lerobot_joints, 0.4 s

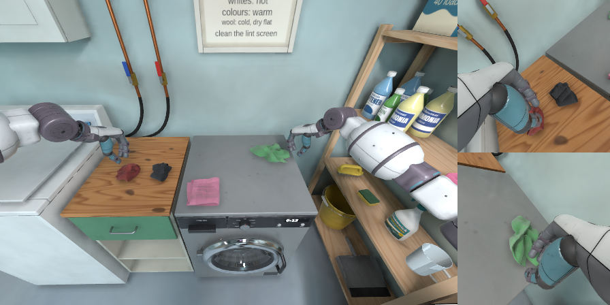R joints 67 47 -46 81 71 -62 -12, 825 -325 969, -1 1 -100, 84 54 0, 22, tips 22 36 153, 29 79 154, 6 79 155. L joints 124 74 -122 106 72 -42 32, 692 430 1048, 1 0 -100, -99 17 -1, 14, tips 21 -41 153, 29 -76 155, 6 -76 155. Torso joints 530. Base. Head 0 40. Camera 161 0 1515, 76 0 -64, 0 -100 0
{"right_j1.pos": 66.9, "right_j2.pos": 46.8, "right_j3.pos": -46.4, "right_j4.pos": 80.6, "right_j5.pos": 70.6, "right_j6.pos": -62.0, "right_j7.pos": -12.2, "right_grip.pos": 19, "right_thumb_x.pos": 21.9, "right_thumb_y.pos": 36.2, "right_thumb_z.pos": 152.7, "right_index_x.pos": 29.4, "right_index_y.pos": 78.8, "right_index_z.pos": 154.2, "right_middle_x.pos": 5.8, "right_middle_y.pos": 79.1, "right_middle_z.pos": 154.5, "left_j1.pos": 124.2, "left_j2.pos": 73.7, "left_j3.pos": -121.6, "left_j4.pos": 106.5, "left_j5.pos": 72.1, "left_j6.pos": -41.9, "left_j7.pos": 31.7, "left_grip.pos": 12, "left_thumb_x.pos": 21.2, "left_thumb_y.pos": -40.9, "left_thumb_z.pos": 153.1, "left_index_x.pos": 29.4, "left_index_y.pos": -75.6, "left_index_z.pos": 154.9, "left_middle_x.pos": 6.0, "left_middle_y.pos": -75.7, "left_middle_z.pos": 154.8, "t1.pos": 529.8, "forward.pos": 0.0, "left.pos": 0.0, "turn_left.pos": 0.0, "pan.pos": 0.0, "tilt.pos": 40.1}

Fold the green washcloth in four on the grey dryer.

{"right_j1.pos": 66.2, "right_j2.pos": 43.2, "right_j3.pos": -48.9, "right_j4.pos": 78.6, "right_j5.pos": 64.8, "right_j6.pos": -58.4, "right_j7.pos": -5.8, "right_grip.pos": 9, "right_thumb_x.pos": 21.4, "right_thumb_y.pos": 41.0, "right_thumb_z.pos": 151.6, "right_index_x.pos": 29.9, "right_index_y.pos": 74.5, "right_index_z.pos": 153.7, "right_middle_x.pos": 5.8, "right_middle_y.pos": 75.8, "right_middle_z.pos": 153.4, "left_j1.pos": 124.0, "left_j2.pos": 73.6, "left_j3.pos": -121.7, "left_j4.pos": 106.4, "left_j5.pos": 72.1, "left_j6.pos": -41.7, "left_j7.pos": 31.8, "left_grip.pos": 12, "left_thumb_x.pos": 21.2, "left_thumb_y.pos": -41.0, "left_thumb_z.pos": 153.1, "left_index_x.pos": 29.5, "left_index_y.pos": -75.6, "left_index_z.pos": 154.4, "left_middle_x.pos": 6.0, "left_middle_y.pos": -75.9, "left_middle_z.pos": 155.0, "t1.pos": 530.9, "forward.pos": 0.0, "left.pos": 0.0, "turn_left.pos": 0.0, "pan.pos": 0.0, "tilt.pos": 40.1}
